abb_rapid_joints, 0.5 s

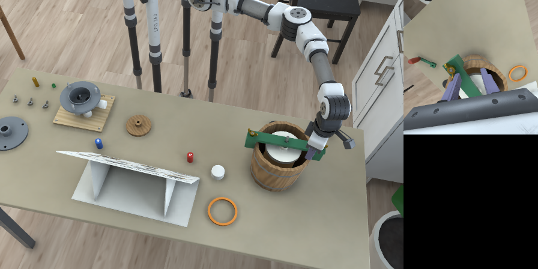R joints -31 96 90 59 85 93 -57, 899 23 232, 0 0 -100, 49 -87 0, 46. Torso joints 675. Base. Camera 1238 -641 1278, -45 31 -84, 51 86 4
MoveAbsJ [-31.5,96.1,90.4,58.7,84.6,92.8,-56.9], vmax, fine, tool0;
g_MoveTo 45.7;
Set_torso [675.1];
Set_base [0.0,0.0,0.0];

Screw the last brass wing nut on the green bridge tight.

MoveAbsJ [-32.6,95.8,90.0,54.5,85.3,93.6,-68.9], vmax, fine, tool0;
g_MoveTo 45.9;
Set_torso [674.2];
Set_base [0.0,0.2,0.0];
